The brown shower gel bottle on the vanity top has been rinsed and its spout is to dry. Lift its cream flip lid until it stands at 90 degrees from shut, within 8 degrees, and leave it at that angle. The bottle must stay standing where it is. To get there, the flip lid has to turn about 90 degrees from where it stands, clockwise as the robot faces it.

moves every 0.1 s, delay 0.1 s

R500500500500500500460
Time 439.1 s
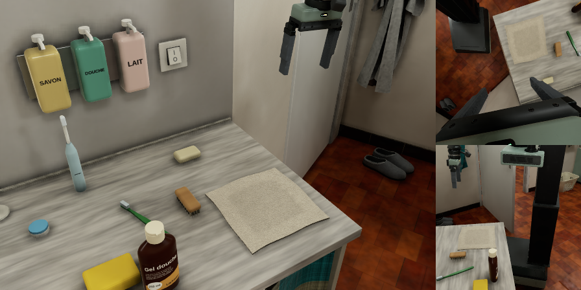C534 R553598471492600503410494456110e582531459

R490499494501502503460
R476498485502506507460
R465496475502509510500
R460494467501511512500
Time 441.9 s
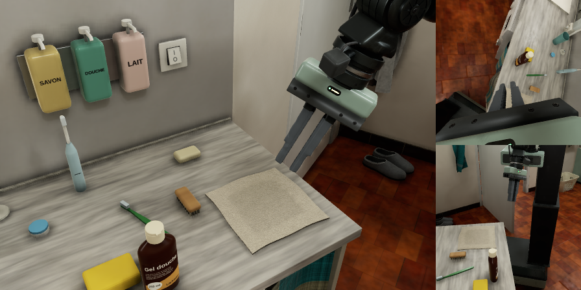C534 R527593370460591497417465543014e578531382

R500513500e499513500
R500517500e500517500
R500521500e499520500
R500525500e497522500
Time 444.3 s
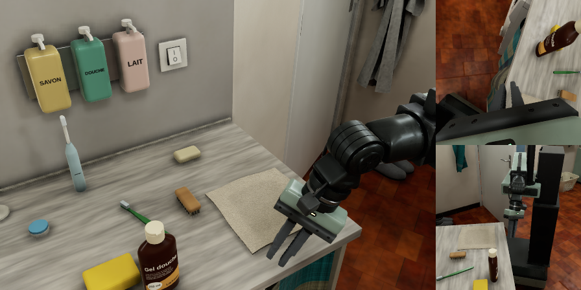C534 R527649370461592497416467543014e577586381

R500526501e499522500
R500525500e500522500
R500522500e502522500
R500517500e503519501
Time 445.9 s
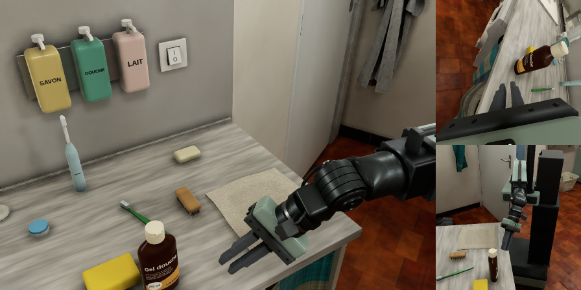C534 R502650370431572502433435536014e572602378

R469468499504496518500
R472467499504496518500
R475465500505495517500
R477465500505495517500
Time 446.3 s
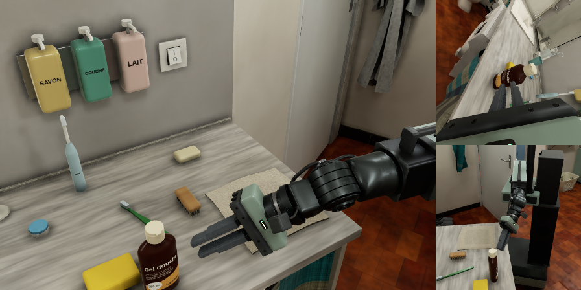C534 R489637370415552501450418528014e570602378

R483471500503496514500
R489479500502496510500
R495487500502498506500
hold
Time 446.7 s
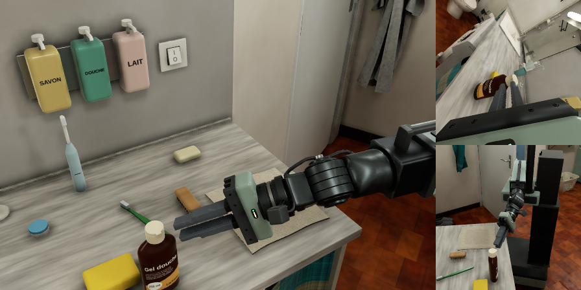C534 R483627370407537498463409520014e568602380

R500498500
hold
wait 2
R494499494
R488498487500499501500
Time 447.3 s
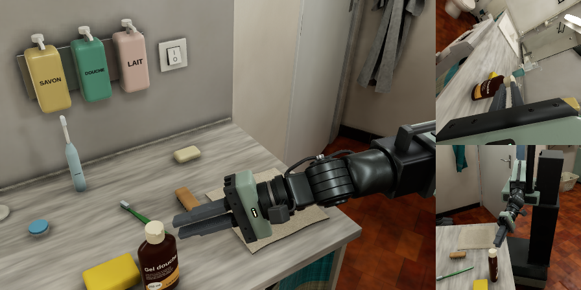C534 R482626370407536498464409520014e568602380

R483498483
R482498485
R486499491
R492500499
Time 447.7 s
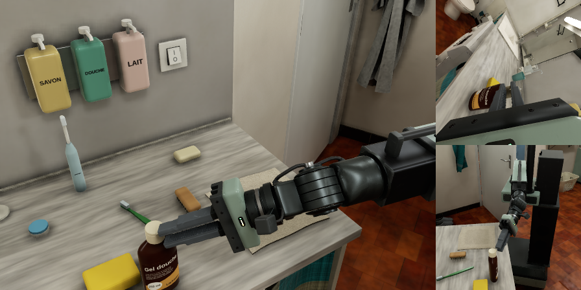C534 R476626363406535497465408520014e562602374

R497499502
R499498502500500501500
R500496501500500502500
R501494500500500502500
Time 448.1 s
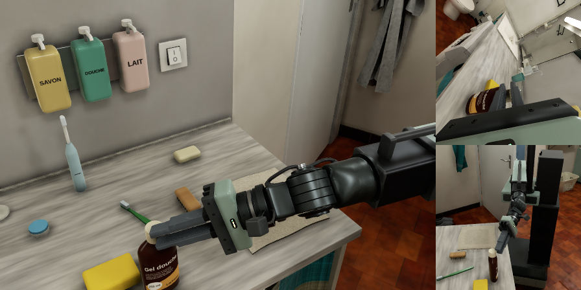C534 R474625363406535497466408520014e560602374

R501493500500500503500
R500493501500500503500
R499493503500500503500
R497493504500500503500
